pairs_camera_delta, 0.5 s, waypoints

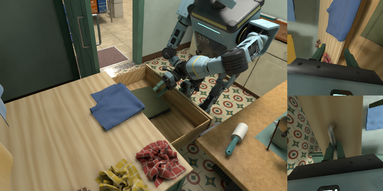R 240 -11 1379, -81 50 -29, -13 -64 -75, 12. L 77 -19 1070, -75 65 -7, 34 49 80, 60. Base. Camera 974, 4 -74 -68

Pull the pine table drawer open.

R: position x=+19 y=-8 z=+5 rotation rx=-0.2 ry=+0.0 rz=-0.3 grip=-11 | L: position x=+1 y=-1 z=+0 rotation rx=+0.0 ry=-0.1 rz=+0.1 | base forward=+0 left=+0 turn_left=+0.0
